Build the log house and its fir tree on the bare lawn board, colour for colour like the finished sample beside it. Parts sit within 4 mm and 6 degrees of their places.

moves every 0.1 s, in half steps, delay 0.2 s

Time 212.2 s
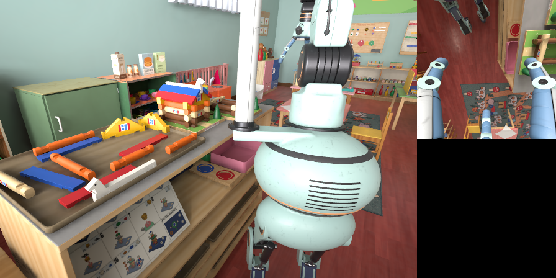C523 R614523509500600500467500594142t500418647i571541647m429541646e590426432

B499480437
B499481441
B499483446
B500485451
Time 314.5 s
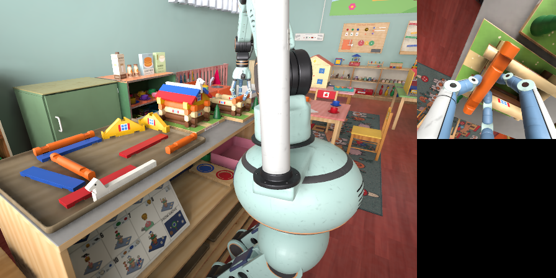C523 R546571547503600500417503555029t500483648i521515647m480515648e541463473

R500506500
hold
hold
Rt500502499i499498500m500498499
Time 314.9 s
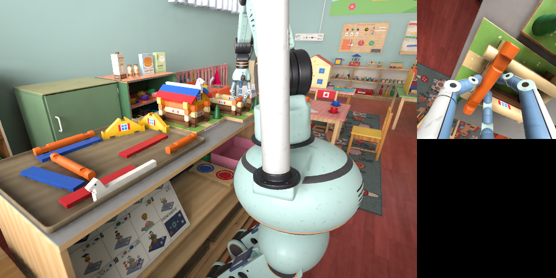C523 R546572547503600500417503555029t500483648i521514647m480514648e541463473

R498502499t500500501i500500501m501500500
Rt500498500i502501500m498501500
Rt500497499i504501500m496502500
Rt500487498i510504499m491503499
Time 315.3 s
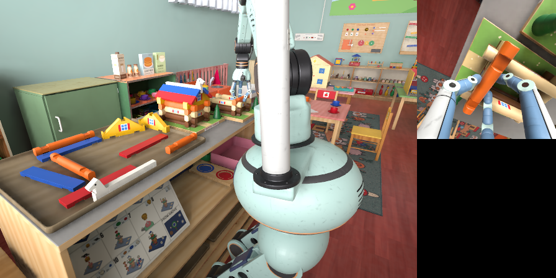C523 R546572546503600500417503555032t500480649i521516648m479516648e541463473

Rt500481497i516506499m485505499
Rt500487498i512504499m491502499
Rt500495500i504500500m498500500
Rt500501500i498498500m502498500
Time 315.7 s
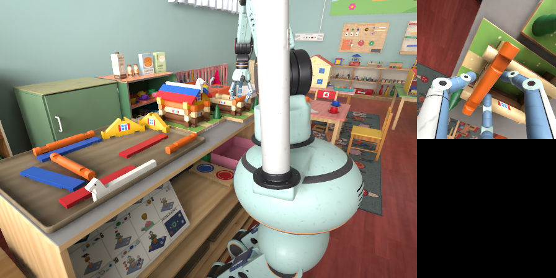C523 R546573546503600500417503555058t500464646i533520646m468519647e541463473

Rt500502500i498497500
Ri497498500
Rm501499500
R499500502
hold
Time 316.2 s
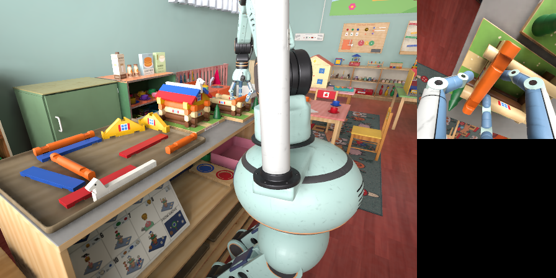C523 R546573546503600500417503555054t500466646i531517646m470518647e541463473

R496500503
R496498503
R496490503
R497478501
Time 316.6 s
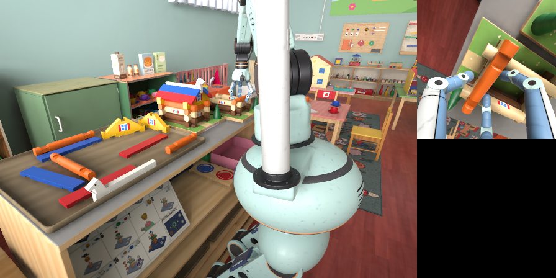C523 R546573547503600500417503555053t500466646i530517646m470517647e540464473

R496456498
R496432495
R487416486
R477410472
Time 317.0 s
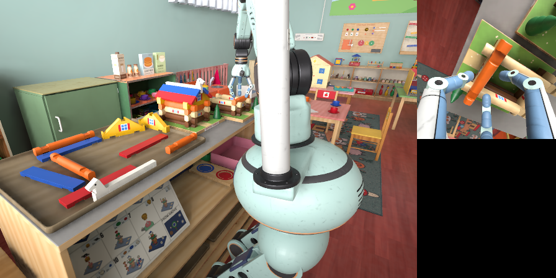C523 R545563547503600500417503555053t500466646i530517646m470517647e540459470

R466414454
R458428439497498501500
R451446426
R444466418
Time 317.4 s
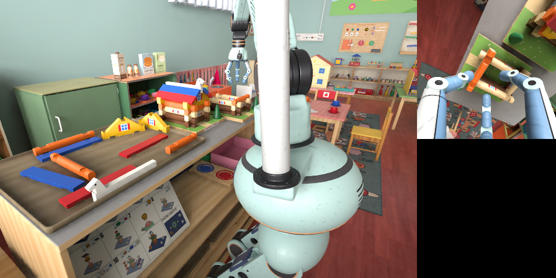C523 R536543535503600500416503555053t500466646i530517646m470517647e537449457

R441480411
R440492409499500502500
R440498409
R441500411
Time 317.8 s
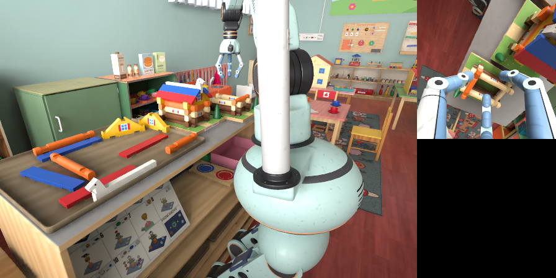C523 R525539518503600500416502554053t500466646i530517646m470517647e534439440

R440502409
R441502411499500502500
R441502411
R440502409
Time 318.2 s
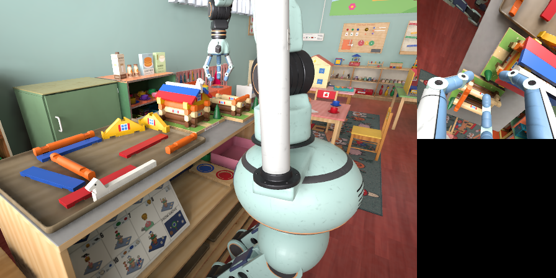C523 R512540498502600500416502554053t500466646i530517646m470517647e533434425

R440502409
R441504411
R441510411498500504500
R441518411
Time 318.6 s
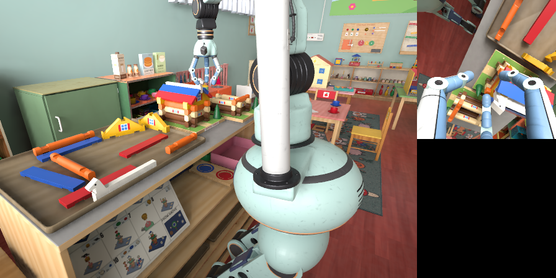C523 R499540478502600501416501554053t500466646i530517646m470517647e536432414

R444532415
R447550421499498502500
R454568434
R463582446
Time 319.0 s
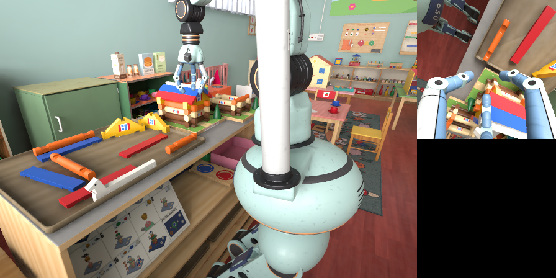C523 R487547459501600501416500554053t500466646i530517646m470517647e536431411

R472594460
R478602472
R489596483
R495582493
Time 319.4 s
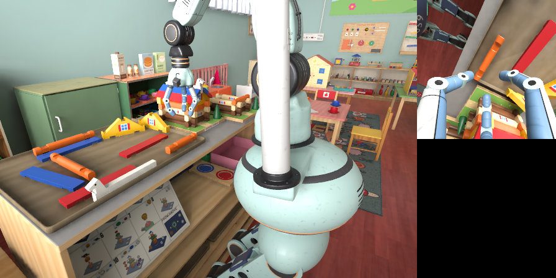C523 R480570449500600500416500553053t500466646i530517646m470517647e524435419

R497560496
R498538499
R500520500
R502510501
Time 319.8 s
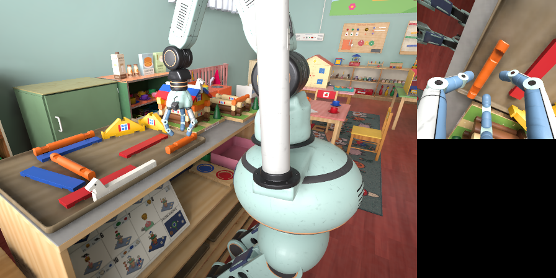C523 R479581448500600500416500553053t500466646i530517646m470517647e513441426

R500506500
hold
hold
hold
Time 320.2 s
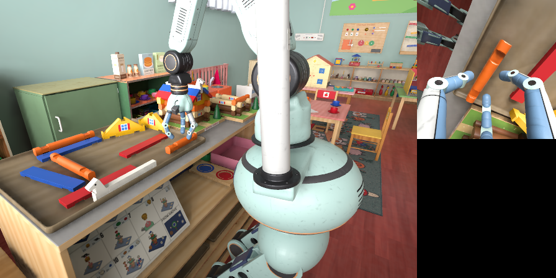C523 R479583448500600500416500553053t500466646i530517646m470517647e512442427

R499512502
R499524502
R497526501
R498524499
R500520500
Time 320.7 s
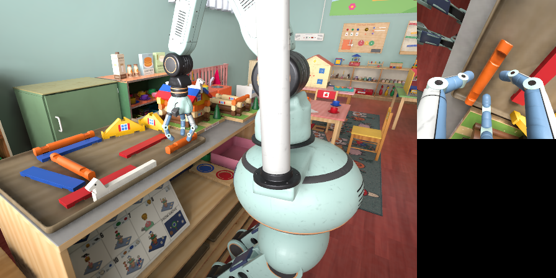C523 R479586449500600500415500553053t500466646i530517646m470517647e508444429

R502516501
R500508500
R500502500
hold
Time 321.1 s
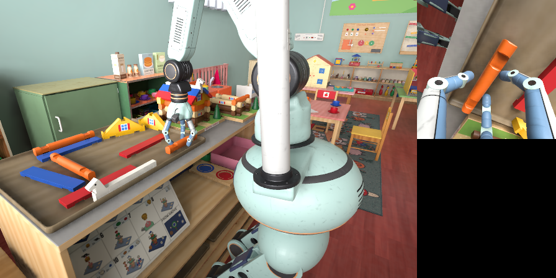C523 R479590449500600500415500553053t500466646i530517646m470517647e506446431

hold
Rt500509500i491495500m508495500
Rt500516501i490494500m510494500
Rt500516501
Rt500513500
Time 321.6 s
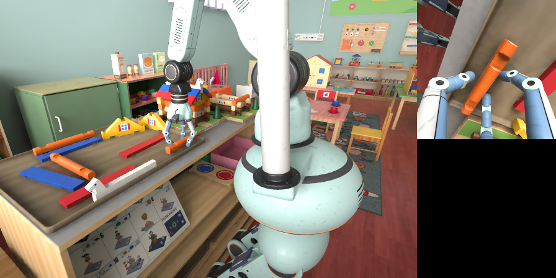C523 R479590449500600500415500553035t500476647i523513647m477513647e506446431

Rt500514498i497498500m504498499
Rt500520495i495496499m505496498
Rt500523492i494493498m506493497
Rt500526489i492489497m506488496
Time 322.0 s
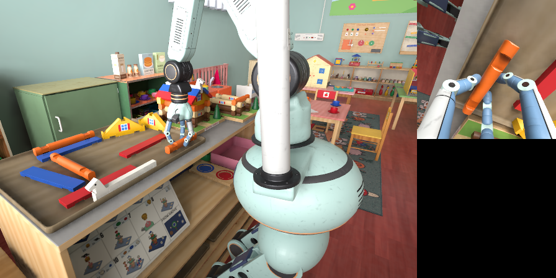C523 R479590449500600500415500553031t500482649i522515648m479516647e506446431

Rt500526485i491484495m507482495
Rt500525484i490479493m507477493
hold
hold
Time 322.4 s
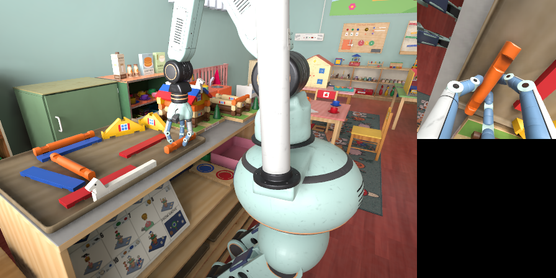C523 R479590449500600500415500553029t500485649i521517648m479517648e506446431

R500488500
R500474500
R500452500
R501432503
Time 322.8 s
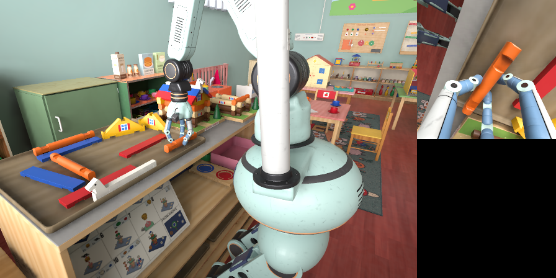C523 R479587449500600500415500553029t500483649i520516648m479515647e508445429

R503412506
R503398511
R506394519
R508396527
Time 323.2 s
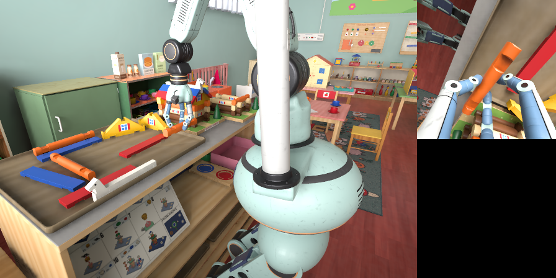C523 R479568450499600500416499553029t500483649i520516648m478514647e523436420

R511400538
R515406549
R518418564
R521428575
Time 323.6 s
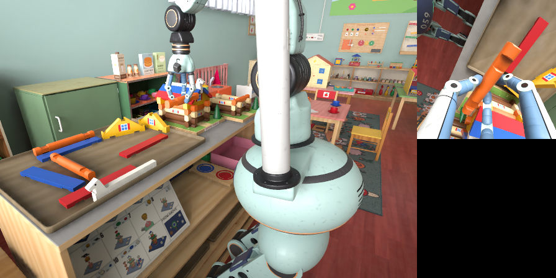C523 R482546458499600500416499554029t500483649i520516648m478514647e535432412

R525446588
R528464595500502500500
R531478603
R533488604
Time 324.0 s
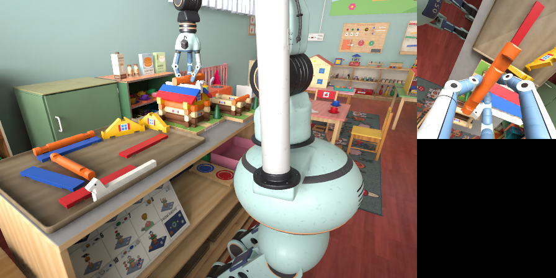C523 R489533480499600499416500554029t500483649i520516648m478514647e535432414

R532492606
R532492606
R532492606503502499500
R531494603
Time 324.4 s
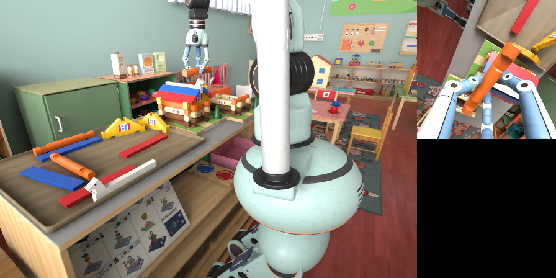C523 R495531500499600499416500555029t500483649i520516648m478514647e530436427

R532494606
R533492607
R533492604
R533494604502502501500
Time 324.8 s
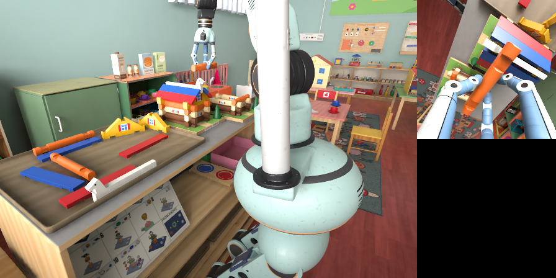C523 R502529523500600500417500555029t500483649i520516648m478514647e528443444

R531502603
R531514603
R529532598
R529550590
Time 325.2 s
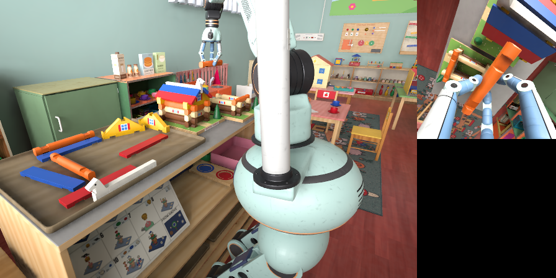C523 R510530549499600500417500556029t500483649i520516648m478514647e529455462

R523570576
R516586559
R509598541
R506602526
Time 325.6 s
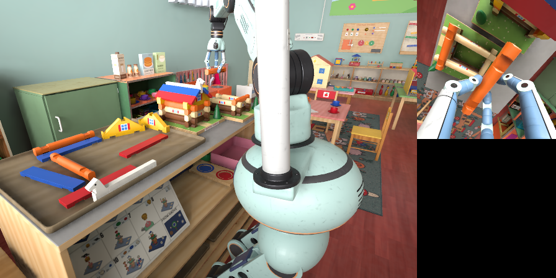C523 R515544563499600499417500556029t500483649i520516648m478514647e530473478

R504588514
R502570505
R500546500
R498530499500502500500
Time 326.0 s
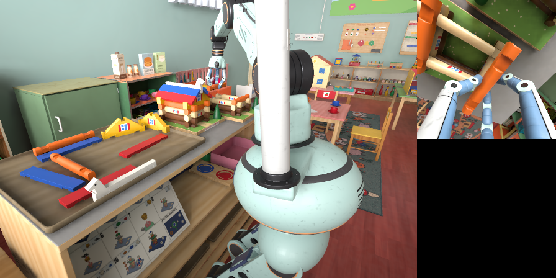C523 R516563567499600500417500556029t500483649i520516648m478514647e530482483

R498516499
R500508500
R500504500
hold
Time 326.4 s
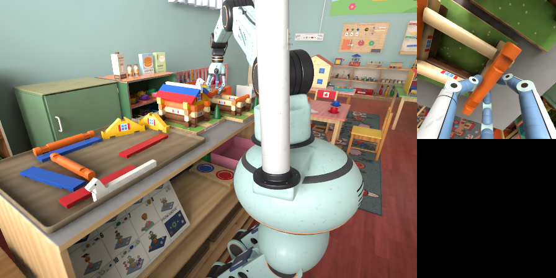C523 R516568567499600500418500557029t500483649i520516648m478514647e530483484

hold
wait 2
R500504500499496497500
R497508501497492494500
R497510501497492494500
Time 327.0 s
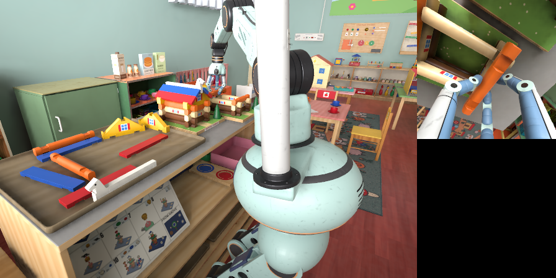C523 R516568567500600500417500556029t500483649i520516648m478514647e529484484

R500508500
R500508500500500500500
R500508500
R500508500
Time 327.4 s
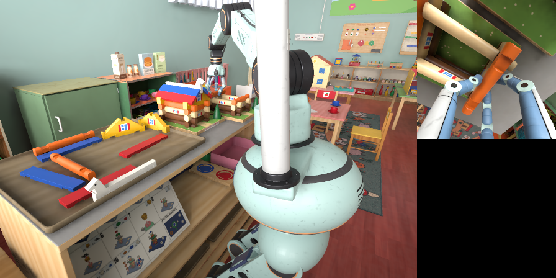C523 R515570567503600498415503553029t500483649i520516648m478514647e528486485

R500508500
R500508500
R500508500500498500500
hold
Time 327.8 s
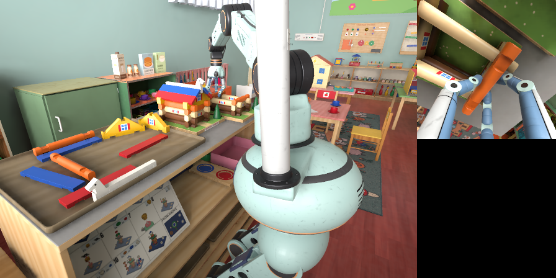C523 R515572567503600498415503553029t500483649i520516648m478514647e528487485

hold
Rt500503498i500496499m502498499
Rt500501500i500499500m501499500
R500502500t500499500i501501500m499500500
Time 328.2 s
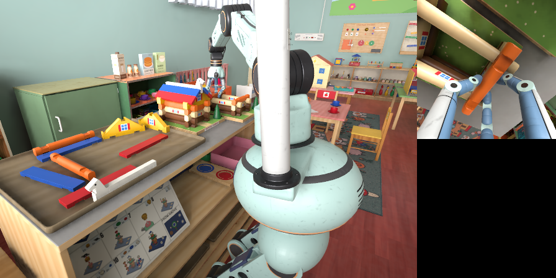C523 R515573567503600498415503552029t500483649i519516648m478514647e528487485

Rt500498500i503501500m497501500
Rt500496499i505502500m495502500
Rt500485497i511503499m489504499
Rt500488498i511501499
Rt500493498i505499499m496501499
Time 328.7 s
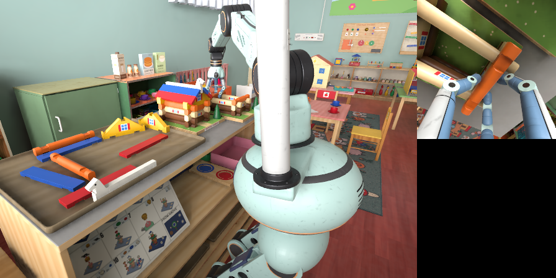C523 R515573567503600498415503552037t500478649i523518648m475516647e528487486

Rt500500499i498497500m503498500
R499500502t500502500i495497500m506496500
R496500503i496497500
R496500503i497497500
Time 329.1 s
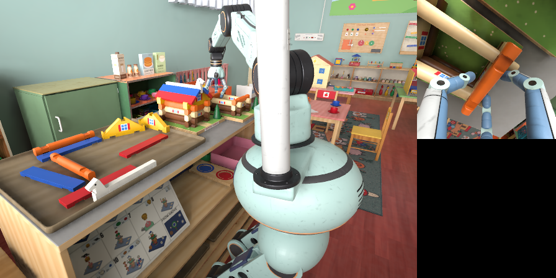C523 R515573567503600498415503552048t500469646i528517647m472517647e528488486

R496496503
R496486503i499499500
R497472501
R498452499
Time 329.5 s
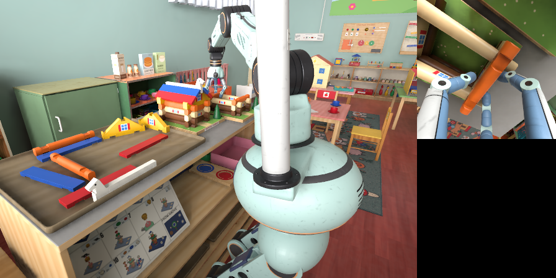C523 R514572568503600498415503552043t500470647i526515647m474515647e528488486

R500432500
R499416502501500503500
R499406502
R500402500501500503500
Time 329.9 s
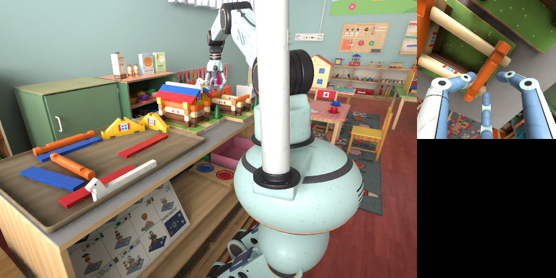C523 R514560568503600499415503552043t500470647i525515647m474515647e529483484

R500402500
R500408500502500501500
R500420500
R500442500499500502500
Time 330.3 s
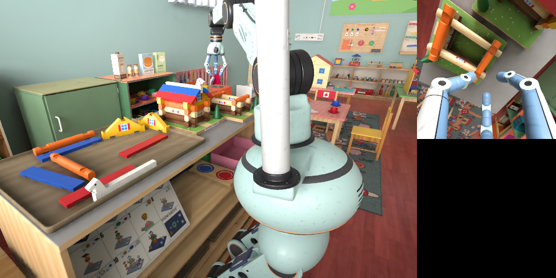C523 R514538568501600500415501552043t500470647i525515647m474515647e530481483

R500464500
R502484501
R500496500500500500500
hold
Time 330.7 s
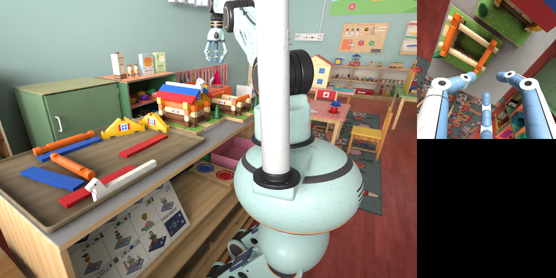C523 R514527568500600500415500552043t500470647i525515647m474515647e531485485

hold
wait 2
B500501500
B500502500
B500503500
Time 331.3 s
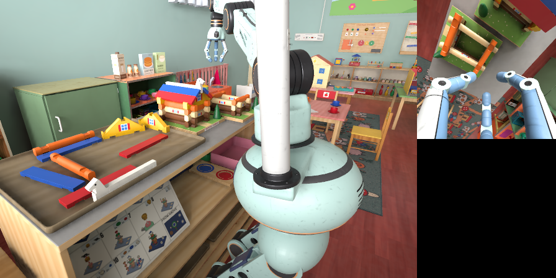C523 R514527568500600500415500552043t500470647i525515647m474515647e531485485

B500504499
B500505499
B501505499
B501506499
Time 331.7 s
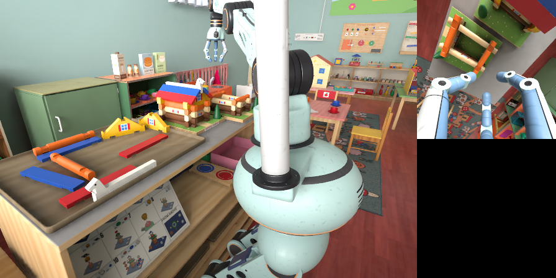C523 R513527567500600500415500553043t500470647i525515647m474515647e530485484

R500500500 B500507499
B500508500
B501508500
B501508499
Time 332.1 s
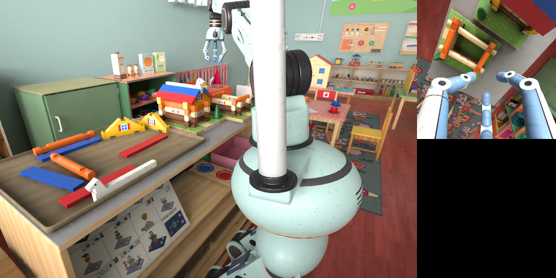C523 R512527564500600500415500553043t500470647i525515647m474515647e529485481

B501509498
B500509499
B500510499
B501510499
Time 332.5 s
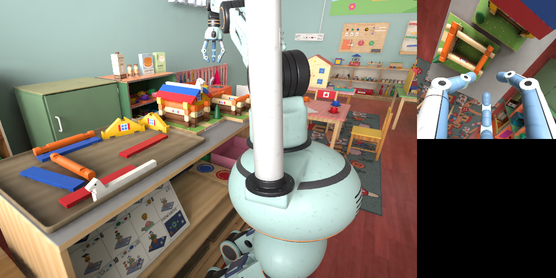C523 R510527562500600500415500553043t500470647i525515647m474515647e526485478

B501511499
B501511499
B501510499
B501510498
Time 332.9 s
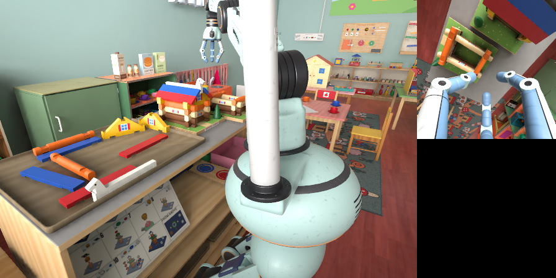C523 R508527558500600500415500553043t500470647i525515647m474515647e524485474

B500511498
B500511499
B501510499
B501510499
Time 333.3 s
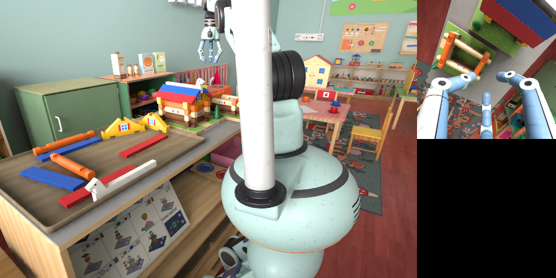C523 R506527554500600500416500554043t500470647i525515647m474515647e522485471

B501510499
B501509499
B500509499
B500508499
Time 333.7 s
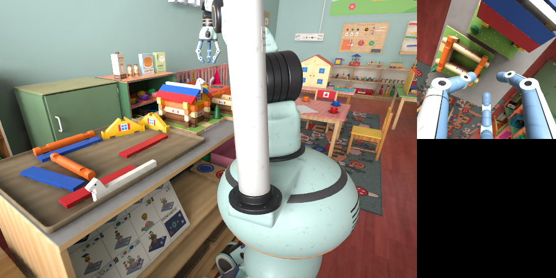C523 R504527550500600500416500554043t500470647i525515647m474515647e519485467

B501508499
B501507499
B500507499
B500506499
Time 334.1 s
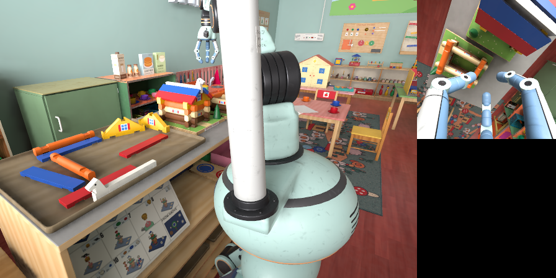C523 R502527548500600500416500554043t500470647i525515647m474515647e517485464

B500505500
B500504500
B501504499
B501503499
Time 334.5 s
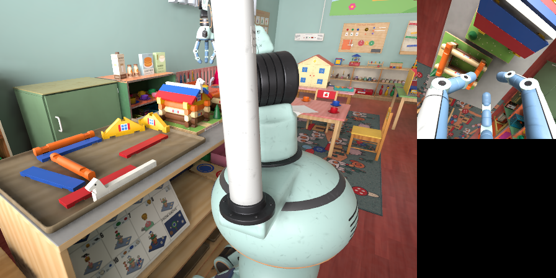C523 R501527546500600500416500554043t500470647i525515647m474515647e516485463

B500502500
hold
B500501500
B500504499
